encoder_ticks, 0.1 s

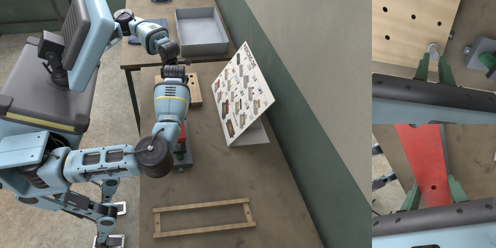R joints 124 10 -82 90 96 -99 -10, 481 12 994, 0 0 -100, 100 -1 0, 52. L joints 131 54 -101 112 96 -86 57, 477 261 932, 0 0 -100, 0 -100 0, 20. Torso joints 383. Base. Camera 446 -709 1757, 7 66 -75, 99 -11 -1
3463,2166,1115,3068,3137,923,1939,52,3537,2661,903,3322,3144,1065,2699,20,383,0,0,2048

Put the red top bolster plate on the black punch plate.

3454,2170,1107,3080,3127,934,1947,42,3540,2664,905,3326,3145,1063,2701,20,382,0,0,2048
